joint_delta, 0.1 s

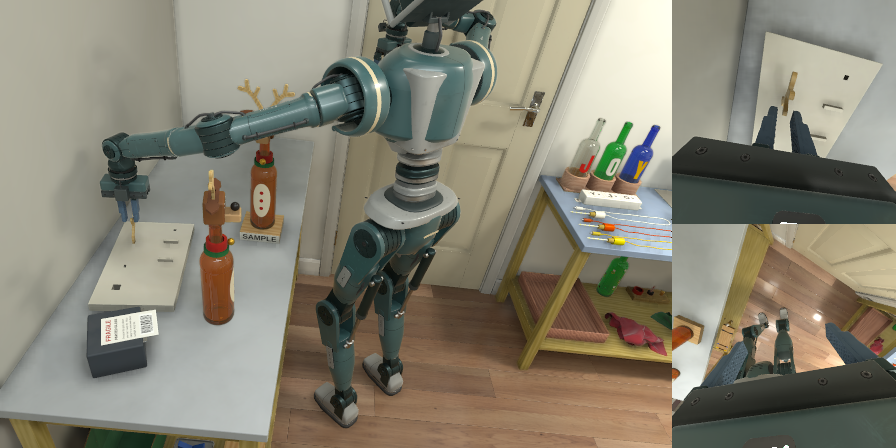R joints 111 57 -89 129 -69 97 -107, 326 -200 407, 0 0 -100, 0 -100 0, 110. L joints 49 68 -66 44 -91 70 -61, 393 656 108, -3 1 -100, -57 -82 1, 19. Torso joints 489. Base. Camera -744 978 926, 59 -56 -58, -63 -77 11

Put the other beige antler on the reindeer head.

L482450500423507468463500 B500500500
